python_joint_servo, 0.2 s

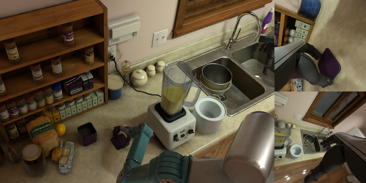R joints 162 -12 -108 26 -53 109 -141, 346 12 769, 0 0 -100, 100 0 0, 96, tips 15 -12 123, 21 106 124, 4 106 125. L joints 6 29 -6 88 -16 -81 45, 389 503 16, -27 33 -91, -71 -71 -5, 72, tips 14 -4 124, 21 -90 125, 4 -90 125. Torso joints 491. Camera -484 308 1391, 67 10 -74, 22 -97 7
right.servo_j([2.827, -0.215, -1.886, 0.457, -0.924, 1.896, -2.453])
right.gripper.move(0.096)
right.move_thumb(0.015, -0.012, 0.123)
right.move_index(0.021, 0.106, 0.124)
right.move_middle(0.004, 0.106, 0.125)
left.servo_j([0.101, 0.498, -0.098, 1.543, -0.283, -1.410, 0.784])
left.gripper.move(0.072)
left.move_thumb(0.014, -0.004, 0.124)
left.move_index(0.021, -0.090, 0.125)
left.move_middle(0.004, -0.090, 0.125)
torso.move(0.491)

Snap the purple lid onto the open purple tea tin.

right.servo_j([2.826, -0.219, -1.887, 0.449, -0.925, 1.898, -2.456])
left.servo_j([0.096, 0.500, -0.099, 1.542, -0.284, -1.402, 0.786])
left.gripper.move(0.071)
left.move_thumb(0.015, -0.004, 0.124)
left.move_index(0.021, -0.090, 0.126)
